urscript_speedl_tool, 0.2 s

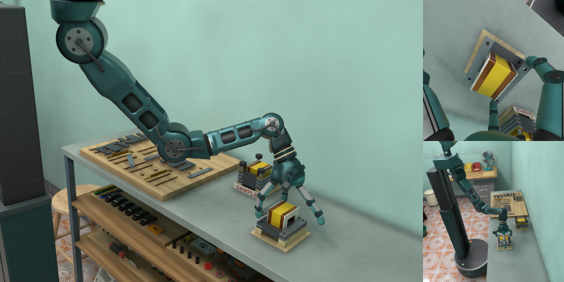R 230 584 991, 0 100 0, -73 0 68, 148, tips 0 -116 131, 63 36 152, -63 36 153. Base. Camera 665, 2 36 93, 100 -5 0

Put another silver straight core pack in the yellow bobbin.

speedl(in_tool([0.001, -0.005, 0.064, 0.00, 0.00, 0.00]), a=5)
rq_move(10)
set_thumb([0.000, 0.000, 0.000])
set_index([0.000, 0.000, 0.000])
set_middle([0.000, 0.000, 0.000])
set_base([0.000, 0.000, 0.00])
